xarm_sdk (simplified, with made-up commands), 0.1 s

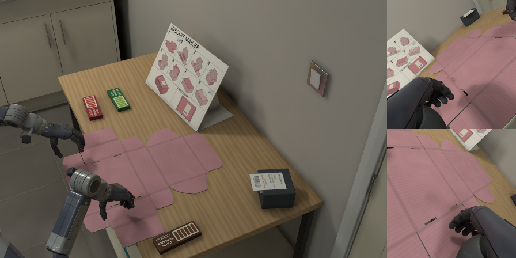R 509 -168 871, -9 -4 -100, 90 42 -10, 67, tips 15 6 124, 21 87 126, 4 89 125, -12 89 122, -27 91 109. L 454 167 873, 21 -11 -97, -94 25 -23, 67, tips 15 -6 124, 21 -87 126, 4 -88 125, -12 -89 122, -27 -91 109. Base. Camera 299 -1198 2092, 33 68 -65, 90 -44 0
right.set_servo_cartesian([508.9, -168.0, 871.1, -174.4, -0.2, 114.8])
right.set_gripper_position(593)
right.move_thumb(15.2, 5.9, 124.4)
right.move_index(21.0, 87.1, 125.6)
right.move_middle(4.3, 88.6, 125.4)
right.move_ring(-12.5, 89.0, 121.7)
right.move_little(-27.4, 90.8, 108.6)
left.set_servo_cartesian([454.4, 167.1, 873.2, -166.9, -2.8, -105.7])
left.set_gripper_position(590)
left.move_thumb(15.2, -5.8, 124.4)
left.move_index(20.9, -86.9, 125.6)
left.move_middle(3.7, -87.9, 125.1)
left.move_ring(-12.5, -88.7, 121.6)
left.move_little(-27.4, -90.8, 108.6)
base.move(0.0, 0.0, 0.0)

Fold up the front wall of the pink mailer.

right.set_servo_cartesian([529.3, -138.6, 872.5, -175.0, 0.0, 131.3])
right.set_gripper_position(488)
right.move_thumb(15.2, 11.9, 124.4)
right.move_index(21.0, 83.1, 125.6)
right.move_middle(4.3, 83.6, 125.4)
right.move_ring(-12.5, 84.0, 121.7)
right.move_little(-27.4, 84.7, 109.6)
left.set_servo_cartesian([445.4, 112.2, 875.9, -154.4, -2.3, -117.8])
left.set_gripper_position(503)
left.move_thumb(15.2, -11.8, 124.4)
left.move_index(20.9, -84.9, 125.6)
left.move_middle(3.7, -86.9, 125.1)
left.move_ring(-12.5, -82.7, 121.7)
left.move_little(-27.4, -84.8, 109.6)
base.move(0.1, 0.0, 0.0)
